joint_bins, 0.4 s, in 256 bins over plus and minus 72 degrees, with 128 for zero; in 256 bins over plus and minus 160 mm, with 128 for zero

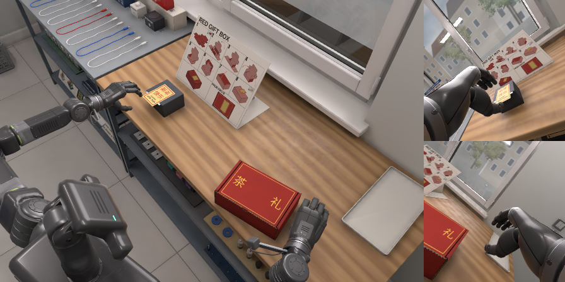R joints 58 84 -54 134 19 -43 72, 499 -289 202, 61 9 -78, 78 11 62, 52, tips 15 14 124, 21 80 126, 4 81 125, -13 81 121, -28 83 109. L joints 56 84 -58 95 101 -6 -16, 581 450 156, 63 -14 -77, -75 17 -64, 48, tips 15 -15 124, 21 -79 125, 4 -79 125, -12 -79 122, -28 -81 109. Torso joints 232. Base. Camera -23 -358 1115, 50 37 -78, 59 -81 -1

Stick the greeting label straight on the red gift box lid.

128 128 128 128 128 128 128 138 128 128 128 128 128 128 128 128 128 128 128 128 128 128 128 114 121 147 115 167 118 83 128 128 128 128 128 129 128 128 129 128 128 129 128 128 128 128 127 128 128 128
